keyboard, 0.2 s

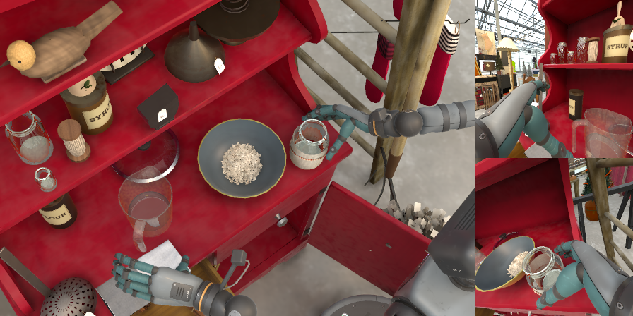R 244 1359 722, -71 61 -36, -41 5 91, 96, tips 15 -13 123, 21 106 124, 4 107 126, -12 107 122, -28 104 102. L -133 1247 378, -48 59 64, 84 51 16, 96, tips 15 29 113, 21 -122 114, 4 -123 115, -13 -123 111, -29 -119 90. Camera 1446, 3 90 44, 100 -3 0

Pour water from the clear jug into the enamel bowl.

R> d16 r19 w7 i1 L> d4 f14 w23 i7 q10
